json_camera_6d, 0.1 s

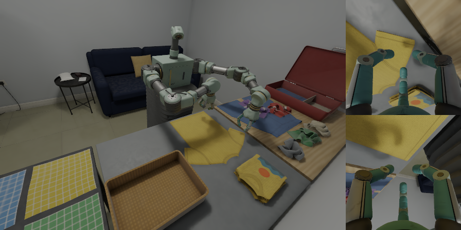R 253 -72 1079, 6 46 88, -51 -75 43, 44, tips 0 -30 147, 26 15 147, -26 15 146. L 482 80 969, -8 79 61, 95 -12 29, 43, tips 0 29 146, 26 -15 146, -26 -14 146. Base. Camera 1492, 8 -79 -61
{"right": {"position": [0.253, -0.072, 1.079], "rotation": [-0.857, 0.477, -0.194, -0.512, -0.747, 0.425], "gripper": 0.044, "thumb": [0.000, -0.030, 0.147], "index": [0.026, 0.015, 0.147], "middle": [-0.026, 0.015, 0.146]}, "left": {"position": [0.482, 0.080, 0.969], "rotation": [-0.299, -0.606, 0.737, 0.950, -0.121, 0.287], "gripper": 0.043, "thumb": [0.000, 0.029, 0.146], "index": [0.026, -0.015, 0.146], "middle": [-0.026, -0.014, 0.146]}, "base": [0.000, 0.000, 0.000]}

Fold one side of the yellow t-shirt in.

{"right": {"position": [0.259, -0.079, 1.103], "rotation": [-0.782, 0.471, -0.409, -0.623, -0.622, 0.475], "gripper": 0.044, "thumb": [0.000, -0.030, 0.147], "index": [0.026, 0.015, 0.147], "middle": [-0.026, 0.015, 0.147]}, "left": {"position": [0.482, 0.080, 0.970], "rotation": [-0.299, -0.606, 0.737, 0.950, -0.122, 0.286], "gripper": 0.044, "thumb": [0.000, 0.030, 0.146], "index": [0.026, -0.015, 0.146], "middle": [-0.026, -0.015, 0.146]}, "base": [0.000, 0.000, 0.000]}
